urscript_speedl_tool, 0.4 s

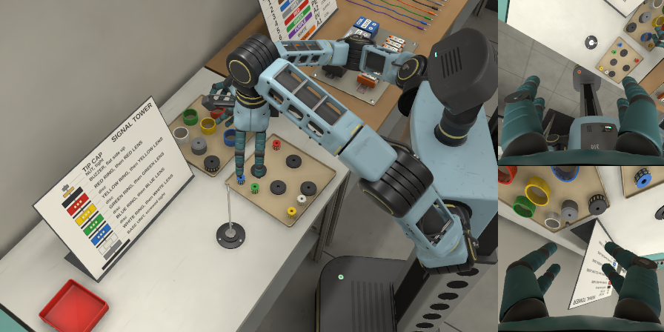R -85 1140 1019, -59 77 -24, 37 0 -93, 66, tips 19 -41 131, 19 41 131, -19 41 131, -19 -41 131. L 7 816 643, 0 100 0, 9 0 100, 112, tips 19 66 131, 19 -66 131, -19 -66 131, -19 66 131. Base. Camera 1331, 0 81 59, 100 0 0

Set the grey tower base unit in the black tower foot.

speedl(in_tool([0.055, -0.063, 0.199, -0.18, 0.00, -0.22]), a=5) # right
rq_move(134) # right
set_thumb([0.000, 0.012, -0.003]) # right
set_index([0.000, -0.022, -0.003]) # right
set_middle([0.000, -0.022, -0.003]) # right
set_ring([0.000, 0.022, -0.003]) # right
speedl(in_tool([0.001, 0.000, 0.000, 0.00, 0.00, 0.00]), a=5) # left
rq_move(0) # left
set_thumb([0.000, 0.000, 0.000]) # left
set_index([0.000, 0.000, 0.000]) # left
set_middle([0.000, 0.000, 0.000]) # left
set_ring([0.000, 0.000, 0.000]) # left
set_base([0.000, 0.000, 0.000])
